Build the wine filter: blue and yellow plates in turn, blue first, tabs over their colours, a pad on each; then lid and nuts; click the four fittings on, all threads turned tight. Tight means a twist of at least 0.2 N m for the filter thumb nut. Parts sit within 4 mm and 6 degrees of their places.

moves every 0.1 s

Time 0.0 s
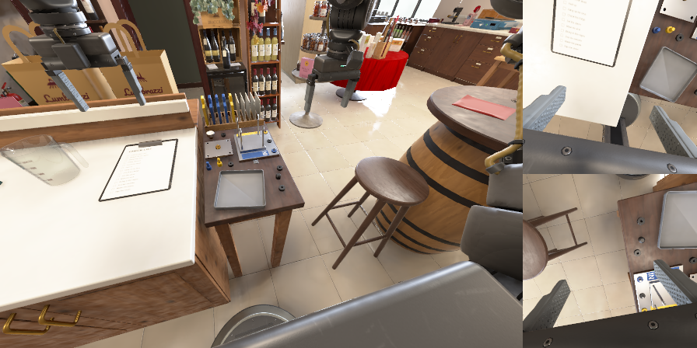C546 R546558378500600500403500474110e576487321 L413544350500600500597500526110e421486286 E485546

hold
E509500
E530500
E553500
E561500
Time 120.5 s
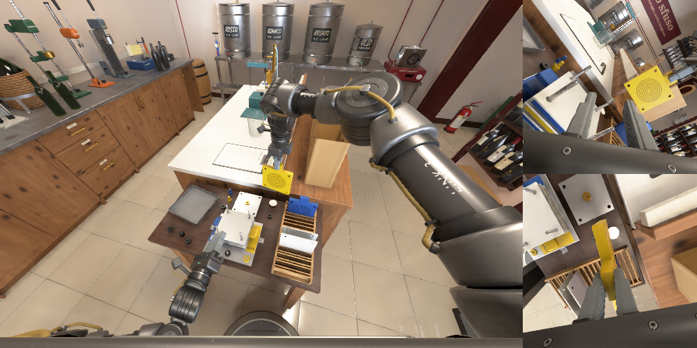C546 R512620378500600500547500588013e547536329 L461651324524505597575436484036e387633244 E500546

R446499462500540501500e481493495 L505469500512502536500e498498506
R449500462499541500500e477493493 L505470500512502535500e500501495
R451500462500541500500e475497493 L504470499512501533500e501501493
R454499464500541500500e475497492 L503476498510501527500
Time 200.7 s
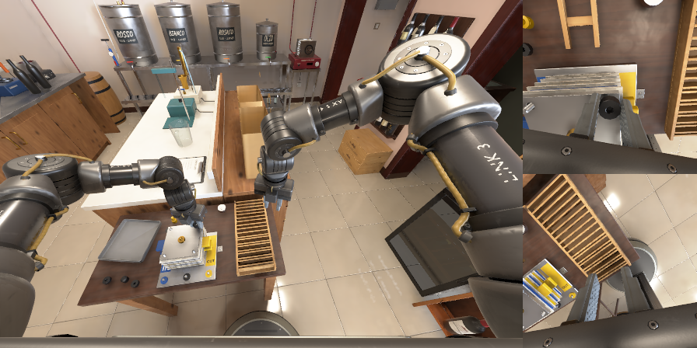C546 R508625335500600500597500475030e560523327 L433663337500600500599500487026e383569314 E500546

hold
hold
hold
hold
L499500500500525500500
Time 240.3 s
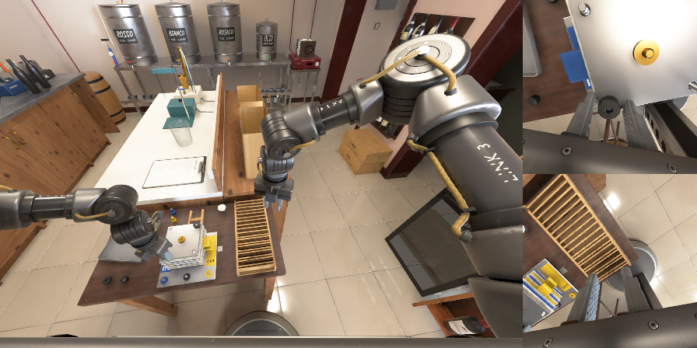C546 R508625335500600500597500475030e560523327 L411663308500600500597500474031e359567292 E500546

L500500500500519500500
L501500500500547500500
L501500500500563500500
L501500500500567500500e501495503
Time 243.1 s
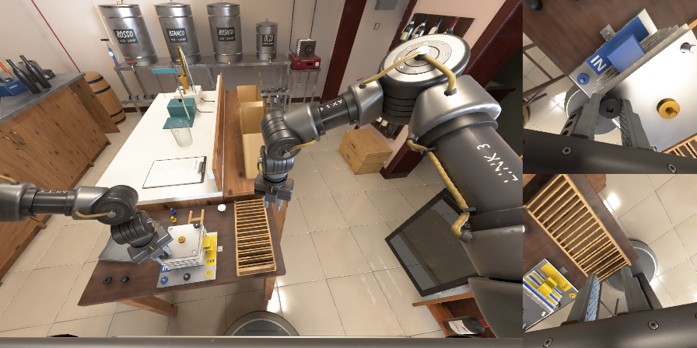C546 R508625335500600500597500475030e560523327 L411664307500600500571500570026e361561295 E500546

L501500501500509500500
L501500501500509500500
hold
L501500501500504500500
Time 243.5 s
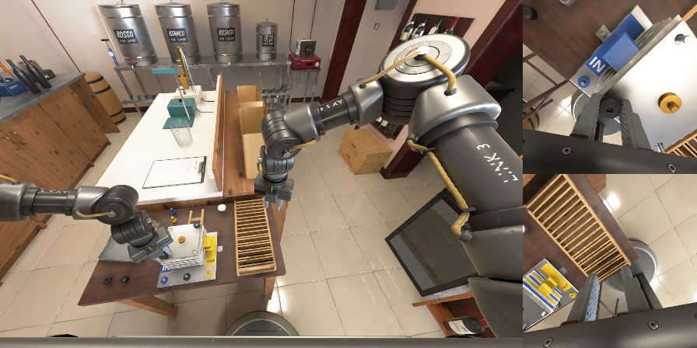C546 R508625335500600500597500475030e560523327 L411664308500600500577500563026e361561295 E500546

hold
hold
L501500500500500500512
L500499500500499500500
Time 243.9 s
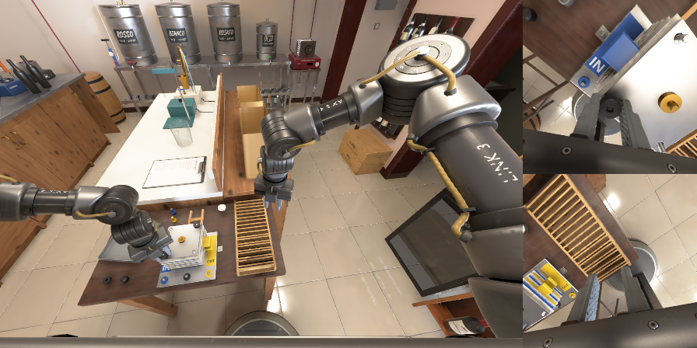C546 R508625335500600500597500475030e560523327 L411664308500600500578500563031e361561295 E500546

L499491503500494500500
L496482508500487500500
L490484518500472500500
L483493528500457500500
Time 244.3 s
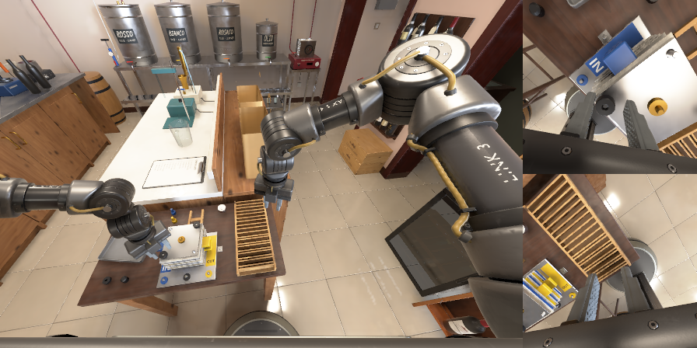C546 R508625335500600500597500475030e560523327 L409659311500600500565500576038e360558294 E500546

L479499535500448500500
L479500537500446500500e501498501
L479500537500445500500e502497503
L480500537500445500500
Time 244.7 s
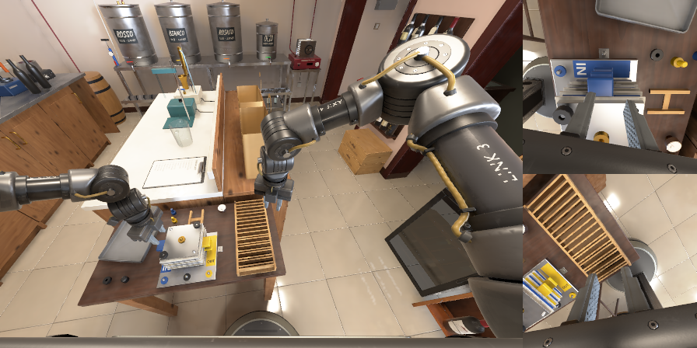C546 R508625335500600500597500474030e560524327 L401659325500600499499501600038e360558294 E500546

L481502535501445501500
L483505532501446501500
L484512528500446501500
L486517524500446500500
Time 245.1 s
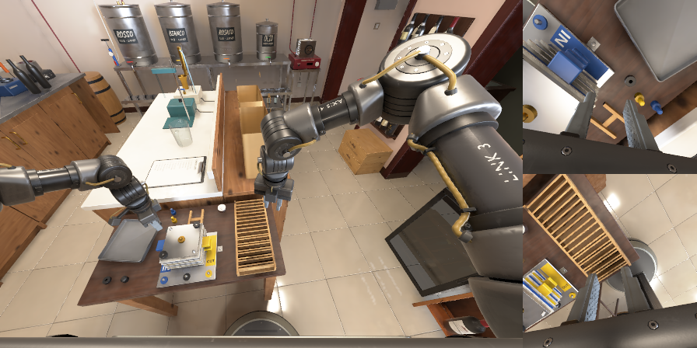C546 R508625335500600500597500475030e560523327 L394661338500600500431500573038e362560297 E500546

L489525520500446500500
L491530515501446500500
L494536511501446501500
L494538509501445501500e512528504
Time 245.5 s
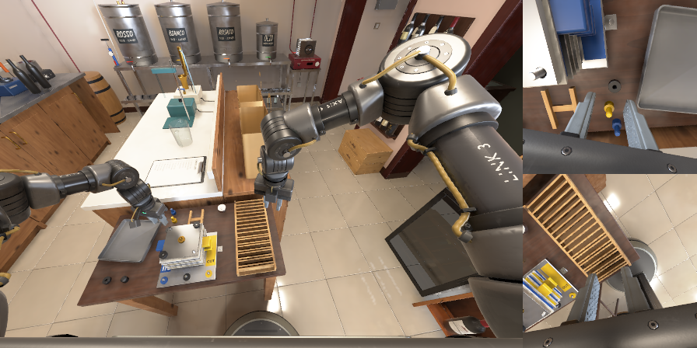C546 R508625335500600500597500475030e560523327 L390672344500600500400500508038e366570299 E500546

L496539508500447500500e515528506
L496535508500452500500
L497527506500464500500
L498518503501476501500
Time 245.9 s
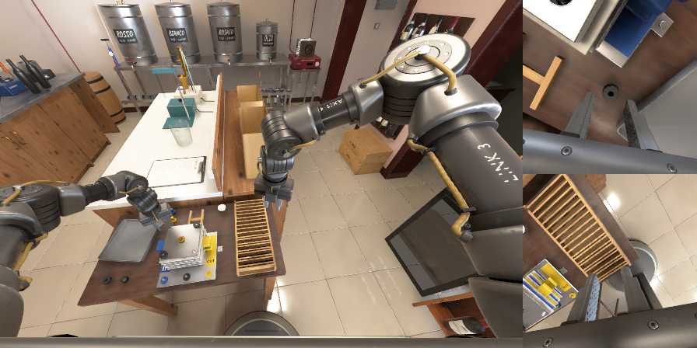C546 R508625335500600500597500475030e560523327 L388686347501600499415500447038e372580301 E500546

L499508501501488501500
hold
hold
hold
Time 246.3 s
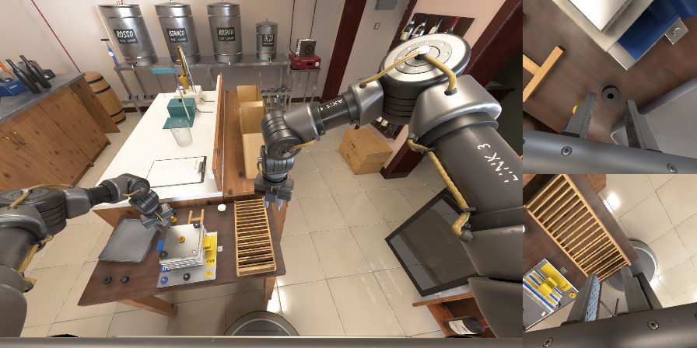C546 R508625335500600500597500475030e560523327 L388688347500600500422500438038e373582301 E500546

hold
L500506500
L500512499
L500518499
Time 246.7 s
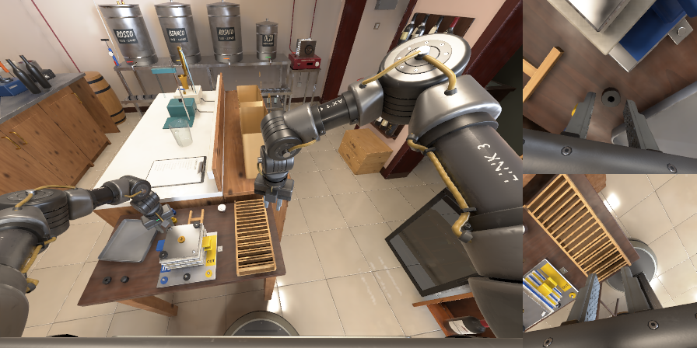C546 R508625335500600500597500475030e560523327 L388691347500600500421500438038e373583301 E500546

L499518499
L500515499
L500509500
L500505500
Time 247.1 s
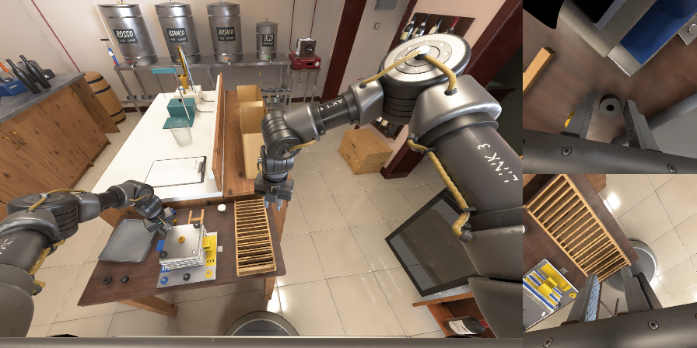C546 R508625335500600500597500475030e560523327 L388696347500600500421500438038e376587302 E500546

hold
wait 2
L500499500500500500462
hold
hold
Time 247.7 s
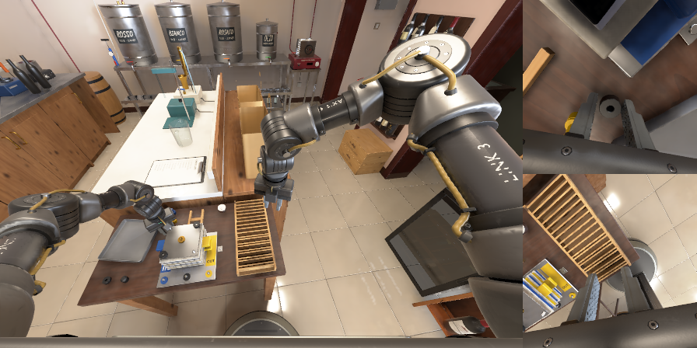C546 R508625335500600500597500475030e560523327 L388696347500600500421500438026e376587302 E500546

hold
hold
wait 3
L500489499500499500500
L501477499500495500500
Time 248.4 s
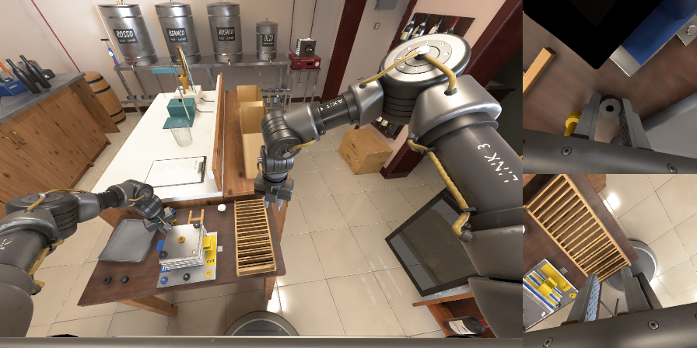C546 R508625335500600500597500475030e560523327 L388694347500600500422500438025e376587301 E500546

L504465497500480500500
L508460495500464500500
L510457494500453500500
L512457493500449499500
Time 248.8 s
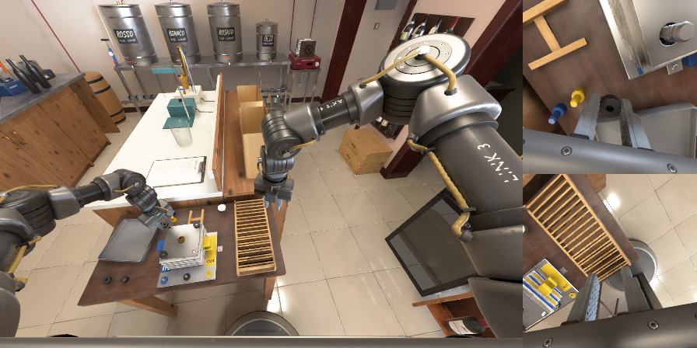C546 R508625335500600500597500475030e560523327 L391678345500600501460500408025e369580298 E500546

L512458493500447499500e488485494
L512457494499446500500e491480498
L512457494499447500500e493470503
L513459493499446500500e495463506
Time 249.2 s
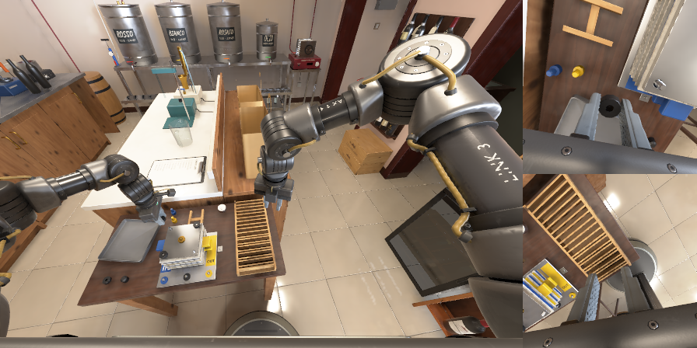C546 R508625335500600500597500475030e560523327 L396662343500600501531501405025e365573296 E500546

L517466490500446499500e498464508
L523475488499447499500e501473507
L528486484499450499500e505481509
L529497484499455500500e508491510
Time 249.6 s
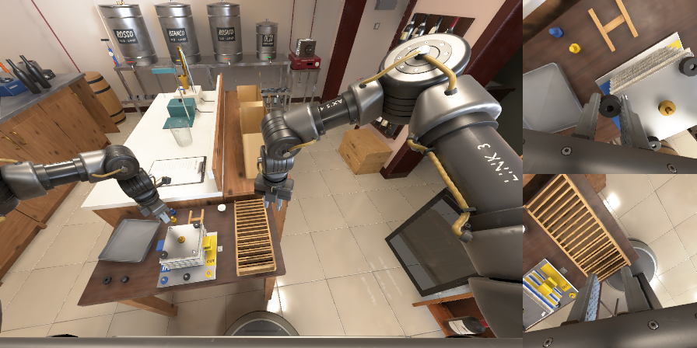C546 R508625335500600500597500475030e560523327 L405653338500600500584500446025e364561299 E500546

L520507488500471500500
L510511495500487500500
L502511499
L500508500
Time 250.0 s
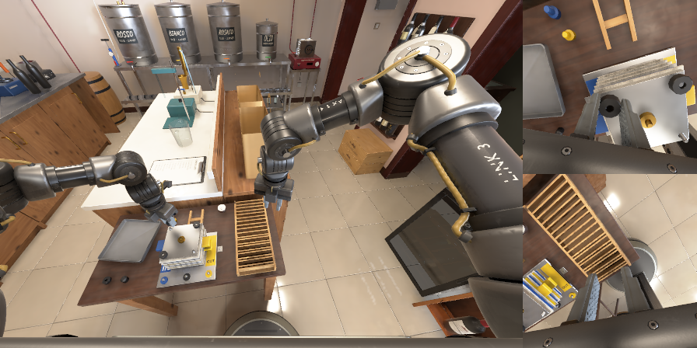C546 R508625335500600500597500475030e560523327 L408657336500600500593500463025e366562301 E500546

L499504500
hold
hold
L500500498
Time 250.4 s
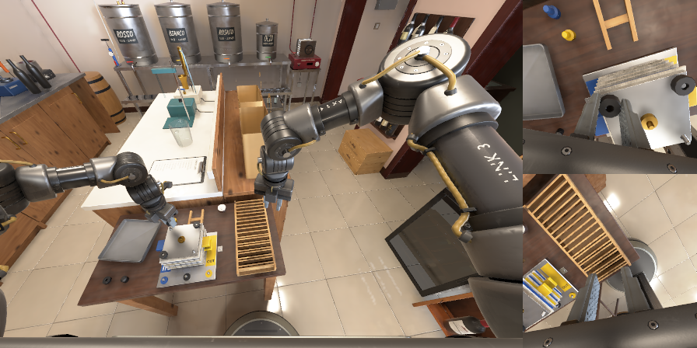C546 R508625335500600500597500475030e560523327 L408657336500600500593500463025e366563301 E500546

L499501497
L497502494
L497502492
L498503493
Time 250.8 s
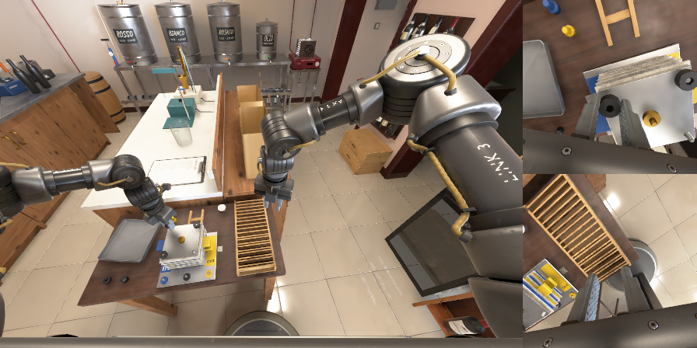C546 R508625335500600500597500475030e560523327 L407658334500600500593500463025e365563300 E500546

L499504497
L500505499
L500505500
L500504500
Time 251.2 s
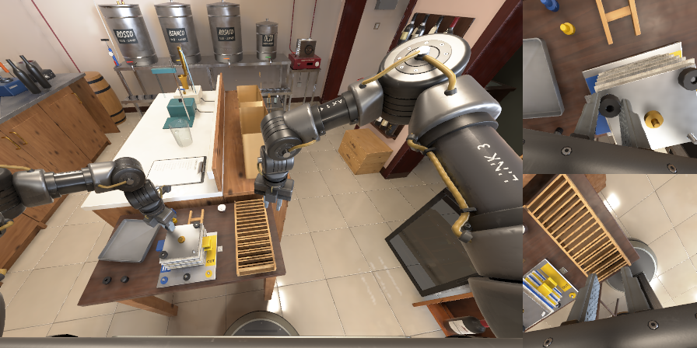C546 R508625335500600500597500475030e560523327 L407660333500600500593500463025e365564299 E500546

hold
L500501500
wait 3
L500502500500501500500
L500504500500506500500
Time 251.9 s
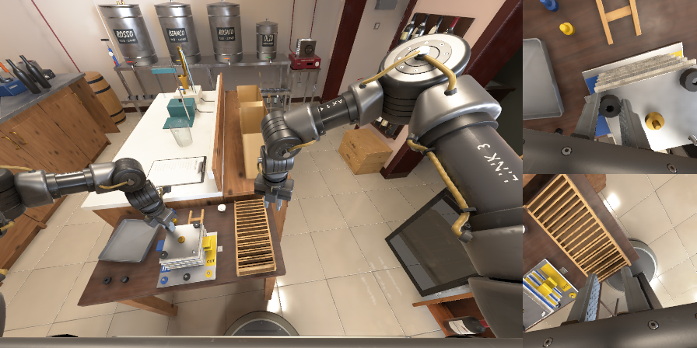C546 R508625335500600500597500475030e560523327 L407661333500600500593500462025e365565299 E500546

L500504500500525500500
L501502500500546500500
L501501500500558500500e501492503
L500501500500561500500
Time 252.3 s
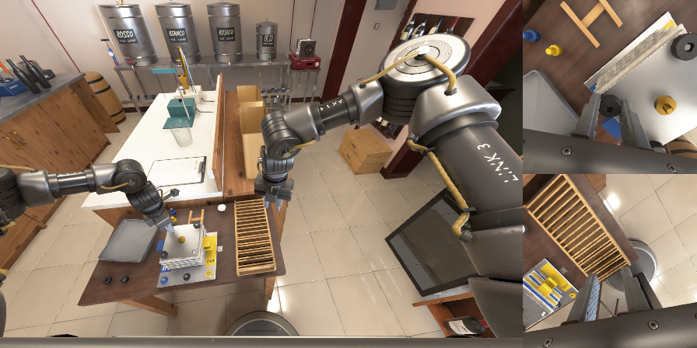C546 R508625335500600500597500475030e560523327 L407662333500600500562500422025e365564300 E500546

L500501500500561500500
L500501500500561500500
L500501500500562500500e502493503
L500501500500561500500
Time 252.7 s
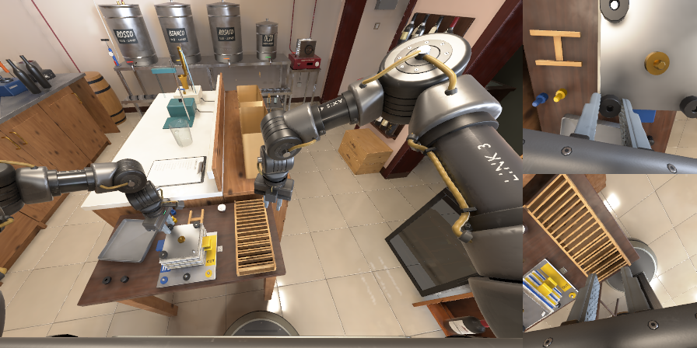C546 R508625335500600500597500475030e560523327 L407662333500600500485500401025e366562301 E500546

L500501500500561500500
L500501500500561500500e502493503
L500501500500561500500
L500501500500561500500
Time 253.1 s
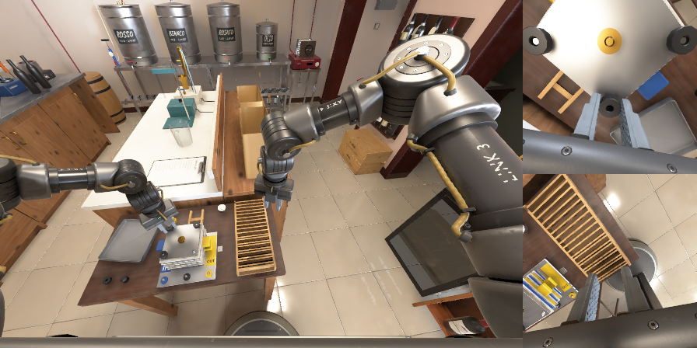C546 R508625335500600500597500475030e560523327 L407662333500600500417500444025e367559302 E500546

L500501500500561500500
L501501500500561500500e503490504
L501501500500561500500
L501501500500561500500e501498501
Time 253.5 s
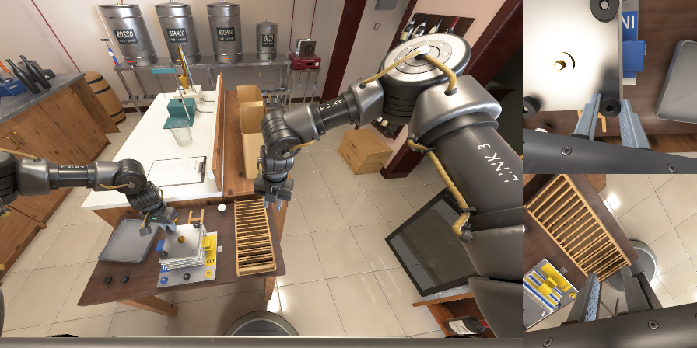C546 R508625335500600500597500475030e560523327 L407662333500600500403500523025e368555304 E500546

L501501500500561500500
L501501500500561500500
L501501500500561500500e499501499
L501501500500561500500
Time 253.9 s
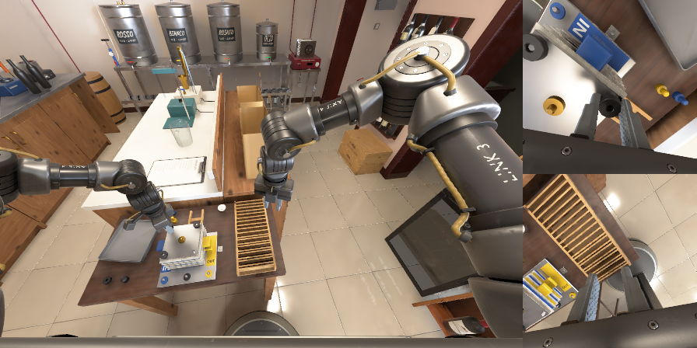C546 R508625335500600500597500475030e560524327 L407662333500600500451500587025e368556304 E500546

L501501500500561500500
L501501500500561500500
L501501500500562500500
L501501500500558500511
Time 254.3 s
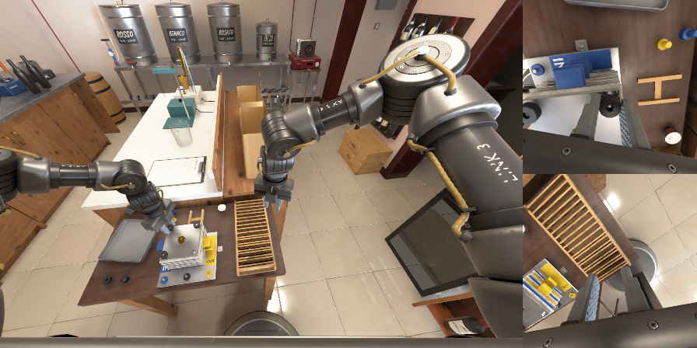C546 R508625335500600500597500475030e560523327 L407662333500600500530500595025e369554305 E500546

L501501500500540500500
L501501500500515500500
L500500500500480500500
L500499500500452500500
